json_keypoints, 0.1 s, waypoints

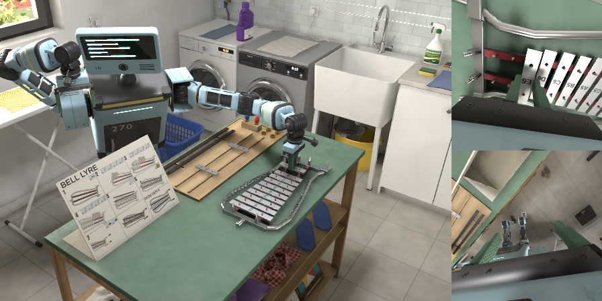R 361 -238 385, 0 0 -100, 0 -100 0, 110. L 586 585 63, 1 0 -100, 54 -84 0, 24. Base. Camera 2046 -290 1145, -80 31 -51, 36 93 0
{"right": {"points": [361.3, -237.6, 505.4, 361.2, -172.7, 385.3, 361.1, -302.7, 385.4]}, "left": {"points": [585.2, 584.6, 183.4, 597.7, 566.3, 63.5, 573.8, 603.3, 63.4]}, "base": [0.0, 0.0, 0.000]}

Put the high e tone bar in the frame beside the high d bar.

{"right": {"points": [360.4, -237.1, 505.7, 360.4, -172.1, 385.7, 360.4, -302.1, 385.7]}, "left": {"points": [585.3, 584.5, 174.1, 591.3, 576.3, 54.1, 580.4, 593.1, 54.1]}, "base": [0.3, -0.4, 0.000]}
